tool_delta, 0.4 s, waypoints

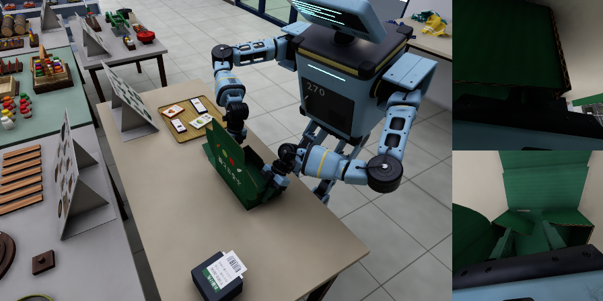R 14 805 853, -13 98 -12, 75 18 64, 56. L 139 851 653, -45 81 -37, 49 -12 -86, 17. Base. Camera 888, 0 68 74, 100 1 0

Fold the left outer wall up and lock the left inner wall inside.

R500502509499500500501 L504505506489500508515 B500500499
